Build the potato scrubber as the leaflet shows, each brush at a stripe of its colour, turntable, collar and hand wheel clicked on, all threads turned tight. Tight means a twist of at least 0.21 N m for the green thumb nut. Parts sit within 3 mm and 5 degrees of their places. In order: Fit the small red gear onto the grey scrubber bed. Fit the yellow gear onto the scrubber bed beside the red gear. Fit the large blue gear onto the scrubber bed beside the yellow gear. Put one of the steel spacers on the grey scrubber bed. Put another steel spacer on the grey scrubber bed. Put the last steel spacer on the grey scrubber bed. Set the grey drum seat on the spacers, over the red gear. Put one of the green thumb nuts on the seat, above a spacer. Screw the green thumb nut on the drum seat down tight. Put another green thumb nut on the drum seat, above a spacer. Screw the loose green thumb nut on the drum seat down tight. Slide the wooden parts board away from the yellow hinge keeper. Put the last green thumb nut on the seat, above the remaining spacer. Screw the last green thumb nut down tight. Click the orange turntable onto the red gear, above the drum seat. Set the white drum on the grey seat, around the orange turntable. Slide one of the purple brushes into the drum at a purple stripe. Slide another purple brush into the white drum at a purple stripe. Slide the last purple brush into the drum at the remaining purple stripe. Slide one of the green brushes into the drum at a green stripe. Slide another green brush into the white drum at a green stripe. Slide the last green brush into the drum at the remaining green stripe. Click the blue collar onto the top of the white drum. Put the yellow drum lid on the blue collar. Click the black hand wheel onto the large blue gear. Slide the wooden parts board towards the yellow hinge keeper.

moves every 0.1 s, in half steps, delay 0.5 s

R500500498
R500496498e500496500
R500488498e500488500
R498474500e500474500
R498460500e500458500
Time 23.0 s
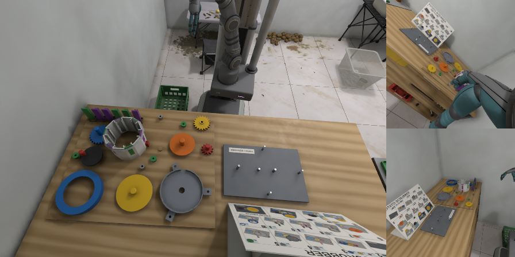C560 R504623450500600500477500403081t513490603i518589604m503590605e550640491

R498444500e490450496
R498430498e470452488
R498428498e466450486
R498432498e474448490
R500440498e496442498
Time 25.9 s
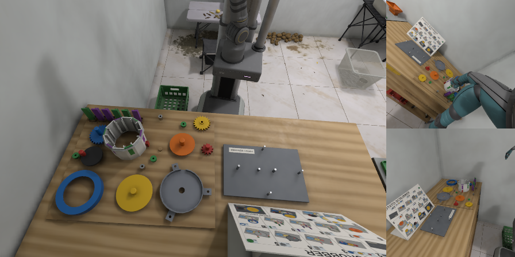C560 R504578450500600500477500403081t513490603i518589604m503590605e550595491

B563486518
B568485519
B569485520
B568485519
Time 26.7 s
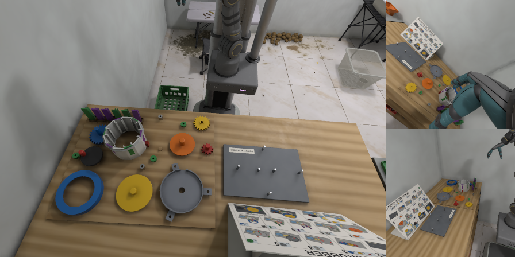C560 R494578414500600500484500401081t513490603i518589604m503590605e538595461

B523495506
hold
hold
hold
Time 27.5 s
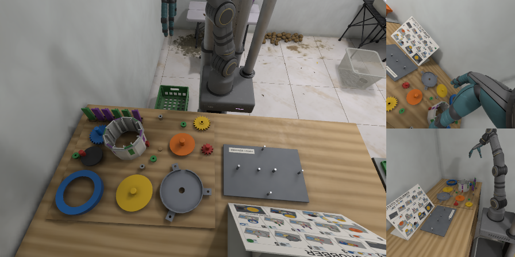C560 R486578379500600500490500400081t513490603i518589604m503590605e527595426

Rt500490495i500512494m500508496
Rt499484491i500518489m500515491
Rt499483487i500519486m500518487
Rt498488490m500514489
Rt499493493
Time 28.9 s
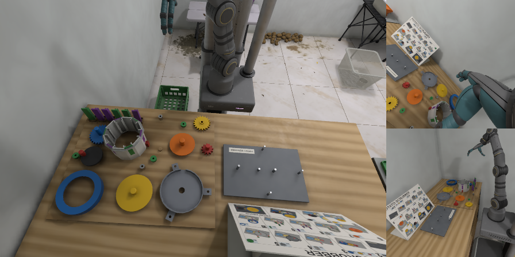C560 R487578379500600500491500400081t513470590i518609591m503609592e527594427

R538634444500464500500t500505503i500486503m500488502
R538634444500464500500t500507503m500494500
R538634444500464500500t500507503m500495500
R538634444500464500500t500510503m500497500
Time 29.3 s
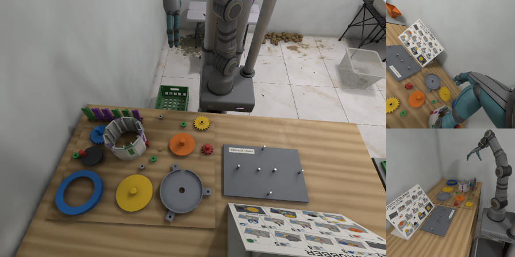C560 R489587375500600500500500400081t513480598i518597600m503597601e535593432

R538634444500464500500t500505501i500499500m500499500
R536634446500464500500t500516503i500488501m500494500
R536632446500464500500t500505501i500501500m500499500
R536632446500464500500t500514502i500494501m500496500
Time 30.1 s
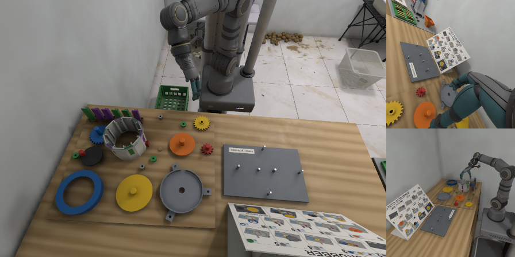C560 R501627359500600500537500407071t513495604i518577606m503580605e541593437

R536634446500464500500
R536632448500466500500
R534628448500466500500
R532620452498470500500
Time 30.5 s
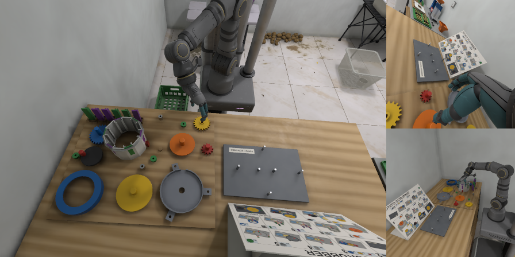C560 R507650349500600500557500418065t513501605i518578605m503579605e536593429

R526602462498474500500
R520578472498482500500
R512548484
hold
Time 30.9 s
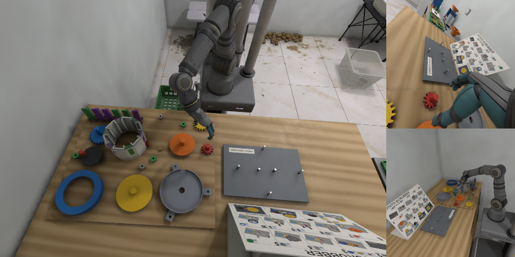C560 R512671341500600501571500430068t513499604i518579605m503580605e529596417

R502508496500498500500
hold
hold
hold
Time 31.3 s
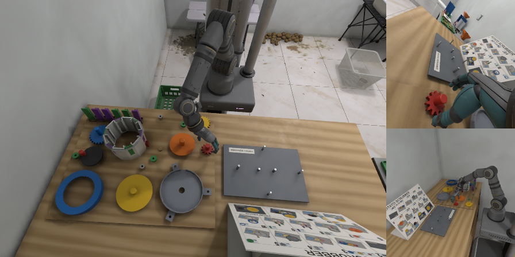C560 R516685336500600500579500439068t513499604i518579605m503580605e525600409

R498512506
R496524510
R496534512
R498536508
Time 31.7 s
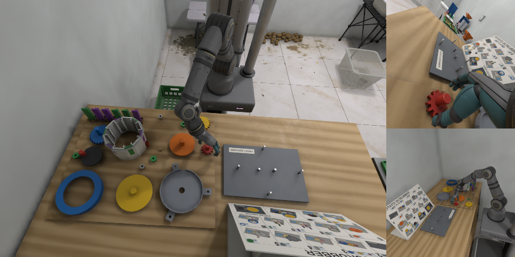C560 R517688335500600500581500441068t513499604i518579605m503580605e524601407

R498528504
R500516500500500502500
hold
hold
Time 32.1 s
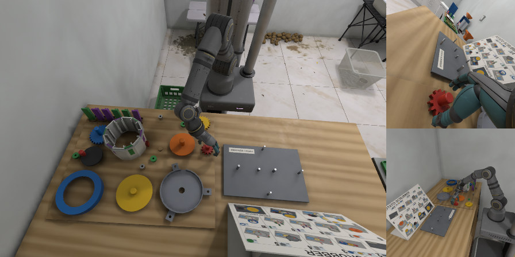C560 R517690336500600500581500441068t513499604i518579605m503580605e524601407

hold
Rt500504500i500497500m500497500
Rt500506500i500494500m500495500
hold
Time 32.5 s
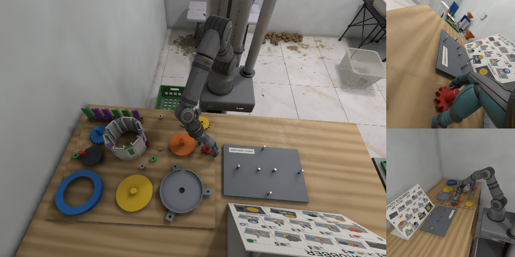C560 R517694336500600500581500441068t513499604i518579605m504580605e523602406

Rt500506500i500494500m500495500
Rt500505500i500494500m500495500
Rt500505500i500495500m500495500
Rt500505500i500495500m500495500
Rt500505500i500495500m500495500
Rt499500500i500498500m500495500
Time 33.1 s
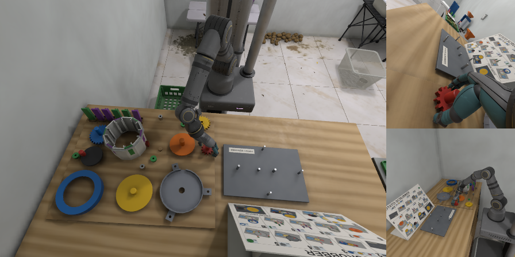C560 R517694336500600500581500441059t513504604i518575605m504576605e523602406

Rt500499500i500500501m500495500
Ri500501500m500495500
Rt500506500i500497500m500499500
Rt501517499i500491499m500498500
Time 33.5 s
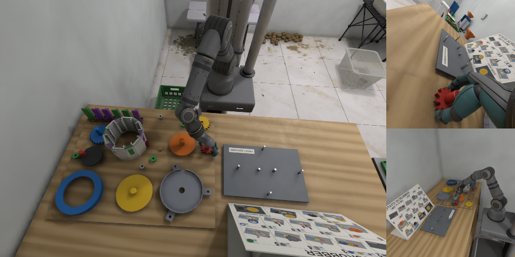C560 R517694336500600500581500441048t513509604i518569605m504571605e523602406

Rt501526496i500484498m500496499
Rt501525495i500484497m500493498
Rt501525494i499482497m500490498
Rt502523494i499483496m500488497
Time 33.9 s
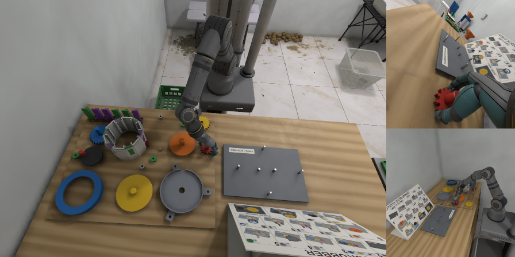C560 R517694336500600500581500441048t513508604i518569606m504567605e523602406

Ri499483496
Rt502523493m500490498
hold
hold
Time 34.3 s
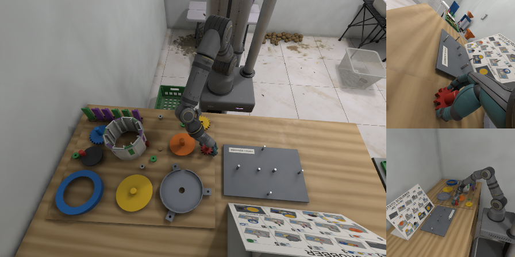C560 R517694336500600500581500441037t513516604i518564605m504567605e523602406

R500472500
R506444498
R530416488
R560406478500502500500
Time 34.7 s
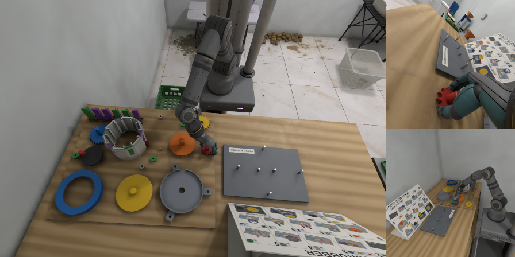C560 R517694336500600500581500441035t513516604i517563605m504565605e523602406

R596420463
R624444453500504500500
R640468447500506498500
R648486445
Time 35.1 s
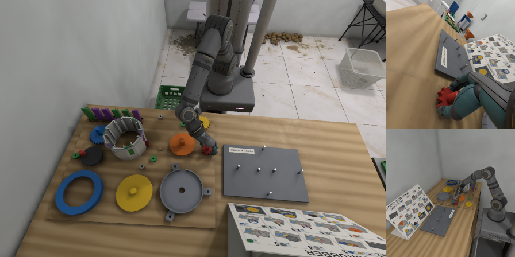C560 R517690336499600500581500441035t513517604i517563605m504565605e525600408

R650498445500506498500
R650508445
R650514445498506500500
R648518445
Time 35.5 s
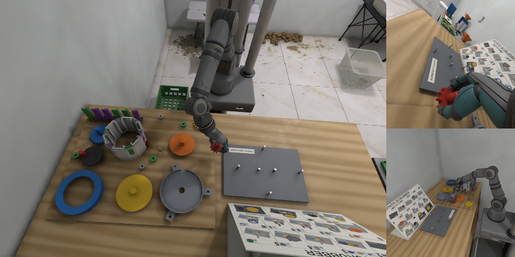C560 R528679332499600500580501440035t513517604i517563605m504565605e529598411

R646522447498506500500
R638524449
R616526457500504498500
R588526467
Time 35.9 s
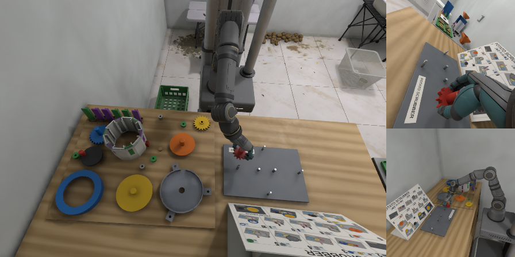C560 R553678322500600501578501438035t513517604i517563605m504565605e535599406

R554518480
hold
hold
hold
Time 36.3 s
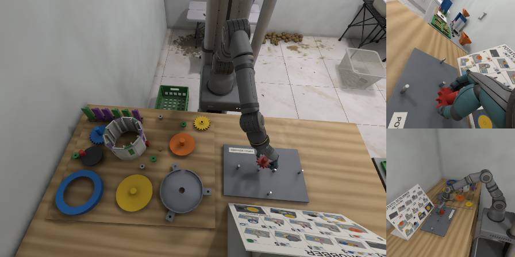C560 R573681315499600500577501436035t513517604i517563605m504565605e539602400

R498500500
hold
hold
hold
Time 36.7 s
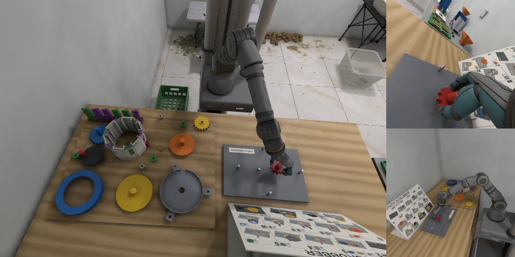C560 R584684311500600501576501435035t513517604i517563605m504565605e543606395

hold
R496498500
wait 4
R498500500498500502500
R496502502496500506500
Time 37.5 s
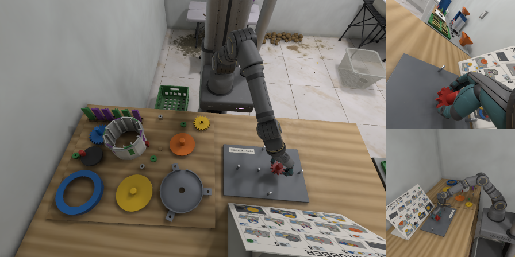C560 R585684311500600500576500435035t513517604i517563605m504565605e543606395

R494506502494500508500
R494508502
R496512500
R498512500
R498514500
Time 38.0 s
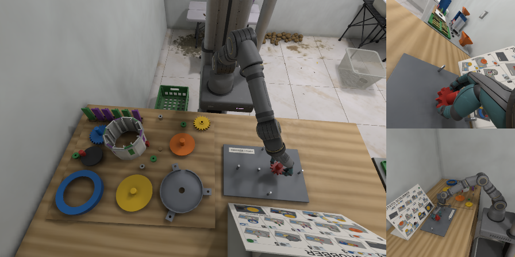C560 R584684311500600500576500435035t513517604i517563605m504565605e543606395

R498514500
R498514500
R498514500
R498514500
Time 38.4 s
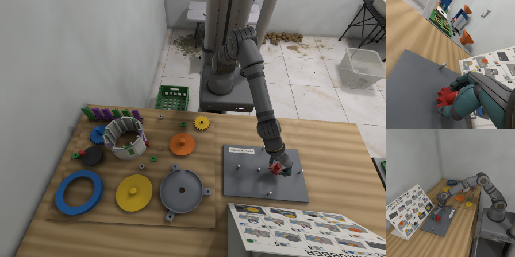C560 R584686311496600498576501435035t513517604i517563605m504565605e544606395

R498514500
R498514500
R498512500
R498512500
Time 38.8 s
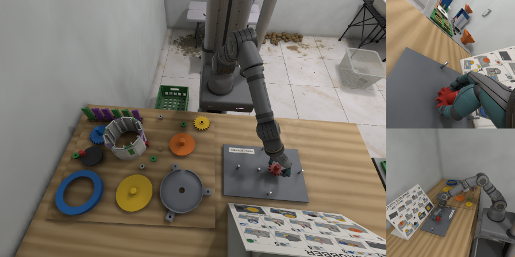C560 R584688311496600498576501435035t513517604i517563605m504565605e544606395

R498512500
R498512500
hold
hold
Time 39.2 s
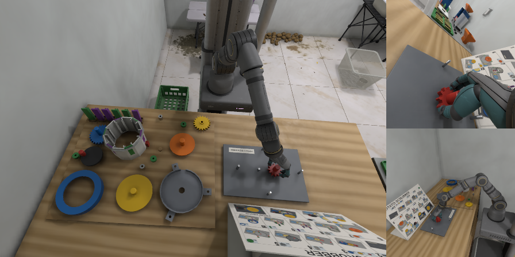C560 R584690311496600498576501435035t513517604i517563605m504565605e544607394

hold
hold
Rt501511498i500492499m500495499
Rt500499500i500499500m500499500
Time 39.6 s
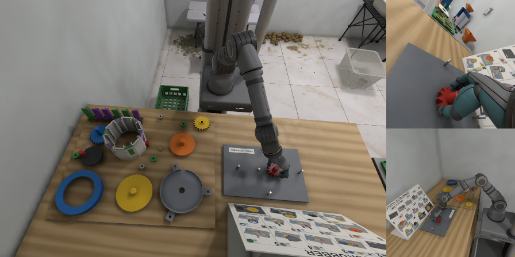C560 R584692311496600498576501435035t513517604i517563605m504565605e544608393

Ri500501500m500501500
Rt500499500i500502500m500502500
Rt500499500i500502500m500502500
Rt500498500i500502500m500503500
Rt499490500i500509500m500509500
Rt499483500i500516500m500516500
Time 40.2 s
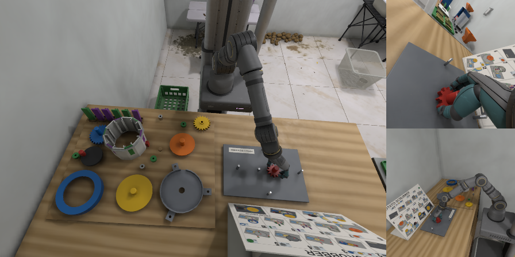C560 R584692311496600498576501435037t514515604i517564605m504566605e543608393

Rt499484500i500519499m500513500
R500500500t500492500i501516499m500507500
Ri501502500
Rt500501500i500495501
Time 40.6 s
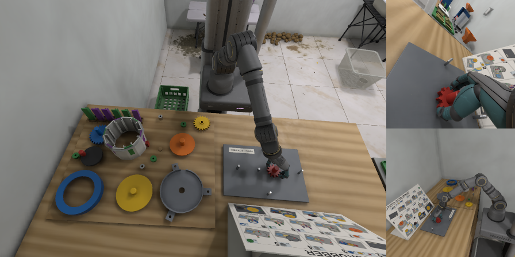C560 R584692311496600498576501435042t514513604i517567605m503569605e543608393

Rt500501500
Ri500496500
hold
hold
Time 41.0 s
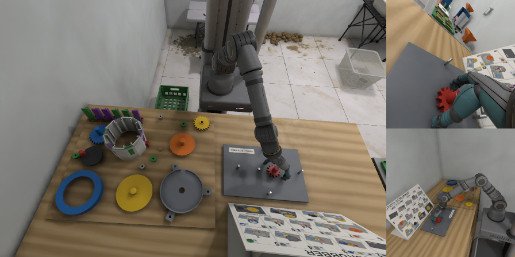C560 R584692311496600498576501435074t513498604i518587605m503582605e543608393

Rm500499500
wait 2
R498472500t500494500i500507500m500506500
R494446504t500489498i500512498m500513498
R476416518500492500500t500488497i500512497m500514497
R452408538500484500500i500507497m500507498
R421422563502472500500t500495498
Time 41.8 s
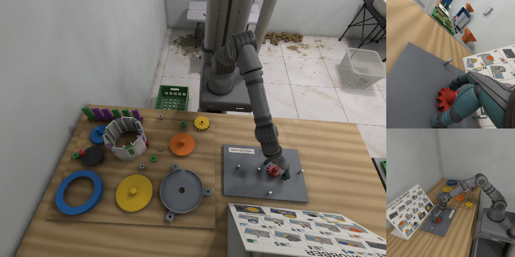C560 R584692311496600498576501435069t513499604i518579605m503582605e543608393

R401446581502464498500
R387472593502458498500i500503498
R383488599502456498500
R379500601502456498500
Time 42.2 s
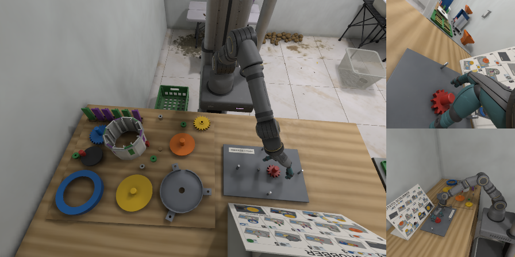C560 R582685312496600498577501436081t513489603i518590604m503594603e543606395

R379508601504456498500
R379514601504456498500
R379518599504454498500
R379520599504454500500
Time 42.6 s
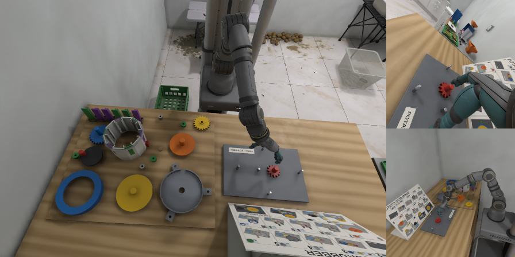C560 R566676326497600497588501453081t513486601i518590604m503594603e536598408

R381522599504454500500
R381524599504456500500
R381528599504456498500
R383530597504458498500
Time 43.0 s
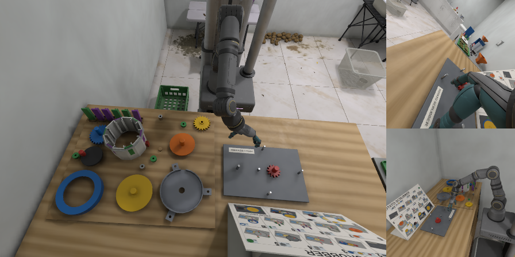C560 R548678341499600498597500475081t513486601i518590604m503594603e533596415

R389532593504460500500
R409530577504466500500
R430528561502472500500
R456520536
